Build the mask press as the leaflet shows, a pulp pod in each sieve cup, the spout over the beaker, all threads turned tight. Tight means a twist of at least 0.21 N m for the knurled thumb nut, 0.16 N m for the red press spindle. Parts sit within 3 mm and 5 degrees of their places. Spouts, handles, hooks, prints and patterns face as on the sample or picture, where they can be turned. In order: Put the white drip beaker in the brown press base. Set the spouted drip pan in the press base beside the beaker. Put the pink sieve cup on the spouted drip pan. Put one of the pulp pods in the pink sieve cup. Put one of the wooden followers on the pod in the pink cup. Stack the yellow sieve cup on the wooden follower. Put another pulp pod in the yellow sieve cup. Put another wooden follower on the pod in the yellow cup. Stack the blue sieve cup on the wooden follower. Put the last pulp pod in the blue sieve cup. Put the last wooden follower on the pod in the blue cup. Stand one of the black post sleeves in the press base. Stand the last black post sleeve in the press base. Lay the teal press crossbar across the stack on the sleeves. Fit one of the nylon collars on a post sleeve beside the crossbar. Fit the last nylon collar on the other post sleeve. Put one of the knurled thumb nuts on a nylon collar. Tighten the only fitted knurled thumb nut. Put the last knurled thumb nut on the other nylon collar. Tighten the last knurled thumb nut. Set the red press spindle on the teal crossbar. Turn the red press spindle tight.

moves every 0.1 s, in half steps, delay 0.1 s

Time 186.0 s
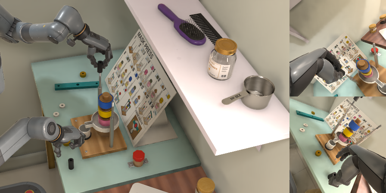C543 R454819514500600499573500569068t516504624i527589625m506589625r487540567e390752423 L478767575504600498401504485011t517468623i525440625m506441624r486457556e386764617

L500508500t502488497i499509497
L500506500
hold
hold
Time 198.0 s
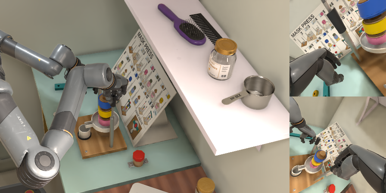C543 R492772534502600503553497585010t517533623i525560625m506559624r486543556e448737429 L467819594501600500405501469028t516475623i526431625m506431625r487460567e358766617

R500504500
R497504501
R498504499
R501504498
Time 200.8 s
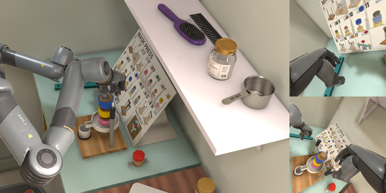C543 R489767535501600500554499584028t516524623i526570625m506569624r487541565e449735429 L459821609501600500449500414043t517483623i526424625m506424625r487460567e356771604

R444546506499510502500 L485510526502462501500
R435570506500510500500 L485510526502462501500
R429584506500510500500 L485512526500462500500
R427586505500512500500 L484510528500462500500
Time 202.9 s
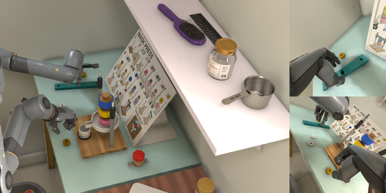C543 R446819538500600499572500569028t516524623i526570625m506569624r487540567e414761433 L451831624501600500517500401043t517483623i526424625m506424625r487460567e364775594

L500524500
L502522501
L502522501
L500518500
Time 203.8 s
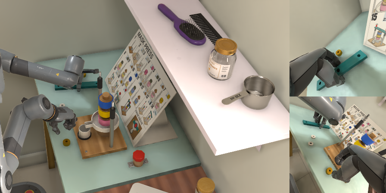C543 R446819538500600499572500569028t516524623i526570625m506569624r487540567e414761433 L451837624501600500517500401043t517483623i526424625m506424625r487460567e365775593

Lt500494500i499506500m500505500
Li499506500m500505500
Lt500496500i499506500m500505500
Lt500496500i499506500m500505500
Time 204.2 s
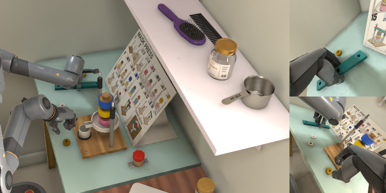C543 R446819538500600499572500569028t516524623i526570625m506569624r487540567e414761433 L451837624501600500517500401033t517478623i526430625m506428625r487460567e365775593

Li499507500m500505500
Lt500496500i500501499m500505500
Lt500501500i500500499m500502500
Lt501489498i499507498m500504498r500500499
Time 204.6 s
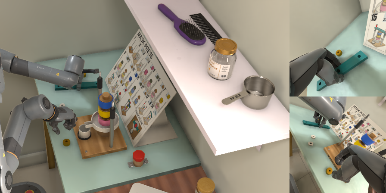C543 R446819538500600499572500569028t516524623i526570625m506569624r487540567e414761433 L451837624501600500517500401028t517477624i525433625m506433625r487460567e365775593

Lt502479494i499514497m500509496r500500497
Lt503470490i499517495m500513494
Lm500512495r500500497
Li499516495m500513495r500500497
Lr500500497
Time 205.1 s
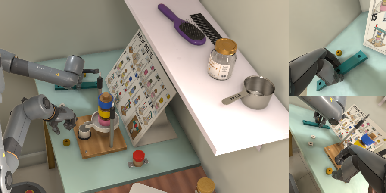C543 R446819538500600499572500569028t516524623i526570625m506569624r487540567e414761433 L451837624501600500517500401024t517475623i525435625m506434624r487460564e365775593

Lr500500497
L500496500
L500490500r500500497
L500478500
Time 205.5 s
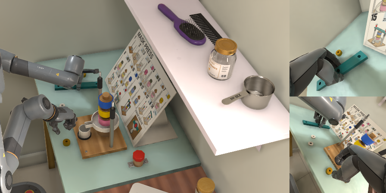C543 R446819538500600499572500569028t516524623i526570625m506569624r487540567e414761433 L451837624501600500517500401024t516475623i525435625m506434624r487460561e365775593

L500472500
L500480500i499517495r500499498
L500492500
hold
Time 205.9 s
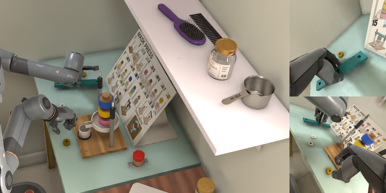C543 R446819538500600499572500569028t516524623i526570625m506569624r487540567e414761433 L451833624501600500517500401024t516475623i525435625m506434624r487459558e365775593

Lr500498499
L500498500
hold
L500494500
L501480496502504501500
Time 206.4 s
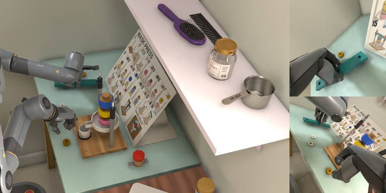C543 R446819538500600499572500569028t516524623i526570625m506569624r487540567e414761433 L451833624501600500517500401024t516475623i525435625m506434624r486457556e365775593

L507460492502508501500
L519438480500518500500e499498513
L529420466500528500500e504498517
L536410458500534500500e509498516
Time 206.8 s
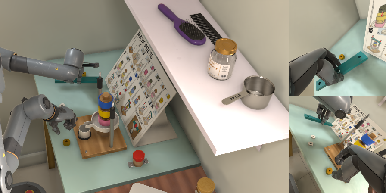C543 R446819538500600499572500569028t516524623i526570625m506569624r487540567e414761433 L453825622501600501510501400024t516475623i525435625m506434624r486457556e364775594

L539408457500536500500e517498516
L539408455499538502500e524496516
L539408455499538502500e530496516
L539408457498538499500e537496515
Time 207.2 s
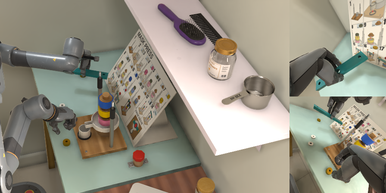C543 R446819538500600499572500569028t516524623i526570625m506569624r487540567e414761433 L461806613501600501483501401024t516475623i525435625m506434624r486457556e367774598

L539408457498538499500e542496514
L537408455500538500500e549492513
L536412452500536500500e554490511
L536422448500536500500
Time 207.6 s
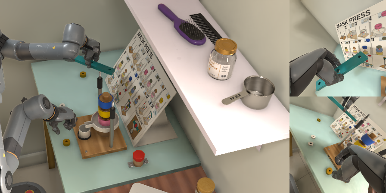C543 R446819538500600499572500569028t516524623i526570625m506569624r487540567e414761433 L469786603501600501456501410024t516475623i525435625m506434624r486457556e376773601

L536432441500538500500
L533444433500538500500
L530454426498538499500
L526466418498538499500
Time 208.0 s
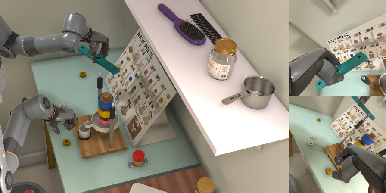C543 R446819538500600499572500569028t516524623i526570625m506569624r487540567e414761433 L477771591501600502433502425024t516475623i525435625m506434624r486457556e388770601

L525476411500538500500e542484504
L523488406500538500500t505471490e542480513
L523494406498536499500e540482503
L520498411498534499500e539480505
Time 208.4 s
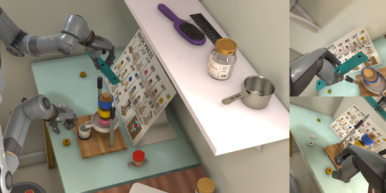C543 R446819538500600499572500569028t516524623i526570625m506569624r487540567e414761433 L482766572501600502415502447024t517475623i525435625m506434624r486457556e397767601

L516500422500528500500e536480506
L509506450498518499500e521490502
L504512474497510501500
L502518490
